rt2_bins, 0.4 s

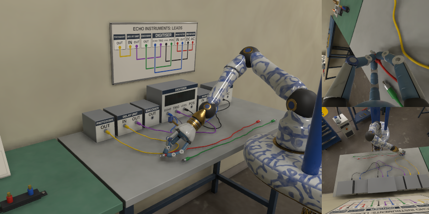R 402 364 900, 10 80 -59, -6 -59 -81, 5, tips 0 -7 144, 12 3 146, -12 3 146. Base. Camera -330 1025 1435, 72 -61 -33, -64 -77 2

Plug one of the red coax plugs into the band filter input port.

0 150 83 172 128 128 92 255 128 128 128 128 128 128 128 128 128 128 128 128
